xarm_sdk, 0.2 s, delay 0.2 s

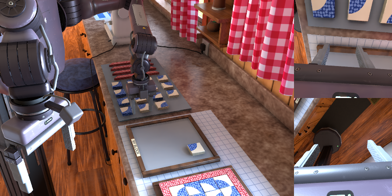R 468 -336 361, 0 0 -100, 0 -100 0, 110. L 341 277 70, 1 0 -100, 75 66 0, 60. Base. Camera 826 -625 762, -39 76 -53, 90 44 -2
right.set_servo_cartesian([468.1, -335.9, 361.1, -179.9, 0.1, 0.0])
right.set_gripper_position(850)
left.set_servo_cartesian([341.2, 277.4, 70.2, 179.7, 0.1, 131.2])
left.set_gripper_position(460)
base.move(0.0, 0.0, 0.0)

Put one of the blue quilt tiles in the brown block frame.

right.set_servo_cartesian([467.8, -335.6, 360.8, -179.9, 0.1, 0.0])
left.set_servo_cartesian([263.6, 302.0, 56.1, 179.8, -0.1, 131.2])
base.move(-0.1, 0.1, 0.0)
